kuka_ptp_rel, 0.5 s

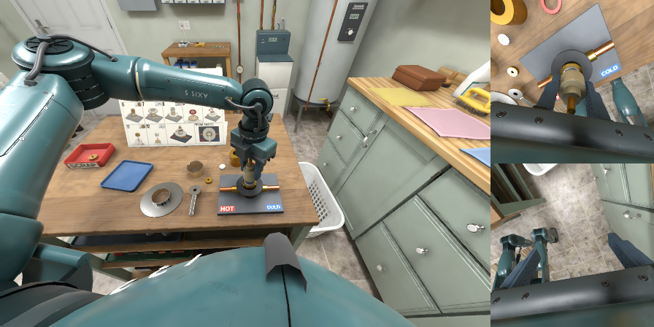R joints 27 103 -7 114 -70 104 -158, 311 -439 256, 0 0 -100, 0 -100 0, 110. L joints 104 22 -105 101 -78 80 43, 421 51 116, -3 2 -100, -54 -84 0, 39. Torso joints 340. Base. Head 10 46. Camera 109 14 469, 69 12 -72, 17 -99 0

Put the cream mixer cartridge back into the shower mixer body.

R: PTP_REL {A1 0.11, A2 0.02, A3 -0.10, A4 0.02, A5 0.01, A6 -0.01, A7 0.00}
L: PTP_REL {A1 -2.14, A2 -0.17, A3 -1.42, A4 -0.10, A5 -2.31, A6 -1.92, A7 0.23}
L: GRIP(1.5)
